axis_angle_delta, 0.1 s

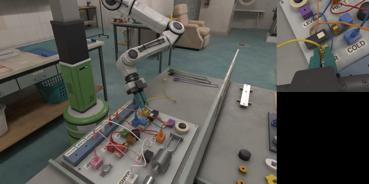R 662 -238 64, 61 -23 -76, -35 -94 0, 11. Base. Camera 1000 -837 535, -45 73 -50, 85 52 -1

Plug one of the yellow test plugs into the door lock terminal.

position: -0.2 0.1 -1.2; rotation: 0.46 0.89 0.02 1.1; gripper: 0.0
base: 0.0 0.0 0.0
